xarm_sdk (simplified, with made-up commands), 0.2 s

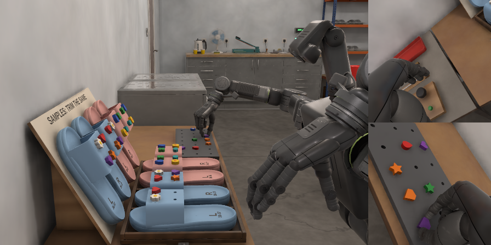R 409 -587 15, 0 0 -100, 82 57 0, 5, tips 15 33 125, 15 62 126, 6 44 70, -10 40 61, -21 39 55. L 358 418 186, 0 0 -100, -100 0 0, 96, tips 15 12 123, 21 -106 124, 4 -106 125, -13 -107 122, -28 -104 102. Base. Camera 530 908 432, -2 -97 -24, -100 2 0
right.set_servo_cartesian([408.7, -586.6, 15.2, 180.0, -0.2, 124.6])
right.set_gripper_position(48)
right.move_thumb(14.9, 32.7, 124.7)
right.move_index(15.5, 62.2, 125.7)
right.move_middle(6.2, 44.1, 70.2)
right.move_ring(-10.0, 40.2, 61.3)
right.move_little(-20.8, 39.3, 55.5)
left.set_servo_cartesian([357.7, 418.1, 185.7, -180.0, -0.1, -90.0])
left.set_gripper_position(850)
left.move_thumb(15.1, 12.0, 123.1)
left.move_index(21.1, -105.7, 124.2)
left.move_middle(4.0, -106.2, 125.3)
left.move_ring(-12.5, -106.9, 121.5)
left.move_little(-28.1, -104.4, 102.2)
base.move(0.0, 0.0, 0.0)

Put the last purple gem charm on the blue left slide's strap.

right.set_servo_cartesian([408.6, -586.8, 13.8, 180.0, -0.3, 124.7])
right.set_gripper_position(0)
right.move_thumb(15.1, 41.1, 122.6)
right.move_index(16.6, 53.7, 123.5)
right.move_middle(6.2, 44.1, 67.2)
right.move_ring(-10.0, 40.7, 58.4)
right.move_little(-20.3, 39.8, 54.3)
left.set_servo_cartesian([357.8, 417.9, 185.8, -180.0, -0.1, -90.0])
base.move(-0.1, 0.0, 0.0)
